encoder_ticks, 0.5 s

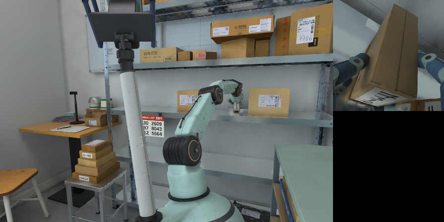R joints 75 48 38 37 34 59, 320 -811 992, 44 -74 -51, -85 -53 5, 66, tips 0 -37 150, 34 23 150, -37 24 150. Torso joints 49. Base. Camera -628 494 1169, 81 -56 -15, -57 -82 -2
2901,2600,2475,2464,2439,2724,66,0,-37,150,34,23,150,-37,24,150,49,0,0,2048

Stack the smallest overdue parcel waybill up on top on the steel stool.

2858,2533,2489,2168,2502,2948,51,0,-23,147,29,14,149,-30,15,149,49,0,0,2048
